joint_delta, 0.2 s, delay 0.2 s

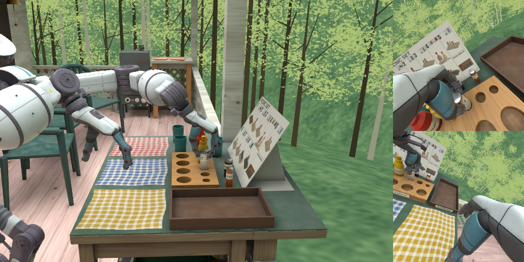R joints 123 48 -68 125 63 -96 70, 683 -119 198, 0 0 -100, 100 0 0, 119, tips 21 -14 152, 30 130 154, 6 130 155. L joints 132 44 -94 91 60 -77 70, 905 237 110, -1 1 -100, -95 -32 1, 24, tips 22 -35 153, 34 -79 154, 9 -80 155. Torso joints 286. Base. Camera 1215 -1056 633, -24 92 -31, 97 26 1

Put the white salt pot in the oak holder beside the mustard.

L492501500501494504504485t501483496i499508498m500509497
